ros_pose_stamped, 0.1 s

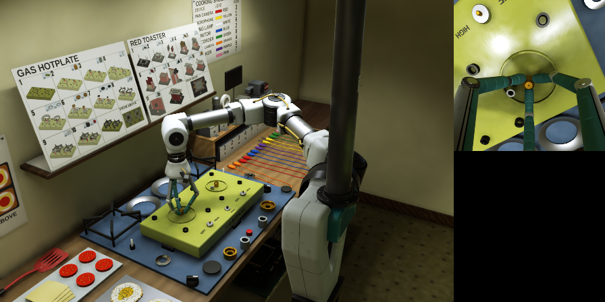R 561 -163 90, -1 -1 -100, 89 45 -1, 13, tips 0 -13 199, 10 6 199, -13 7 199. Base. Camera -216 776 914, 48 -76 -44, -85 -53 -1
pose: {position: {x: 0.5608, y: -0.1629, z: 0.0901}, orientation: {x: 0.523, y: 0.853, z: -0.007, w: 0.001}}
gripper: {position: 0.0134}
thumb: {thumb_x: 0.0000, thumb_y: -0.0125, thumb_z: 0.1989}
index: {index_x: 0.0100, index_y: 0.0060, index_z: 0.1989}
middle: {middle_x: -0.0133, middle_y: 0.0074, middle_z: 0.1992}
base: {forward: 0.0000, left: 0.0000, turn_left: 0.000}

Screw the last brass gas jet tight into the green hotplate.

pose: {position: {x: 0.5617, y: -0.1636, z: 0.0898}, orientation: {x: 0.623, y: 0.782, z: -0.002, w: 0.001}}
gripper: {position: 0.0003}
thumb: {thumb_x: 0.0000, thumb_y: -0.0064, thumb_z: 0.1971}
index: {index_x: 0.0031, index_y: 0.0025, index_z: 0.1962}
middle: {middle_x: -0.0039, middle_y: 0.0009, middle_z: 0.1955}
